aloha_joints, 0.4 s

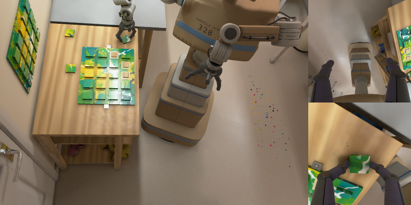R joints 88 124 -131 136 -55 -28 -44, 38 -470 16, 0 0 -100, -71 70 0, 45, tips 0 -31 146, 0 31 147. L joints 131 -12 -108 80 -70 43 -86, 346 -3 295, 0 0 -100, 0 -100 0, 126, tips 0 75 146, 0 -74 147. Torso joints 526. Base. Camera 1048 -154 1328, -45 -2 -89, -31 94 14
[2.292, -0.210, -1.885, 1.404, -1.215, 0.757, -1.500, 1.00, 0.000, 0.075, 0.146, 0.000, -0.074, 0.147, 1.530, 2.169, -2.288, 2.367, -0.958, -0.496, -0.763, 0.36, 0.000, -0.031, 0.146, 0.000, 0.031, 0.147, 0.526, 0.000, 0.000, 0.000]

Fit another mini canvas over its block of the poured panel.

[2.295, -0.209, -1.885, 1.404, -1.216, 0.759, -1.502, 1.00, 0.000, 0.075, 0.146, 0.000, -0.074, 0.147, 1.509, 2.184, -2.230, 2.398, -0.999, -0.479, -0.733, 0.24, 0.000, -0.018, 0.143, 0.000, 0.013, 0.142, 0.525, 0.000, 0.000, 0.000]
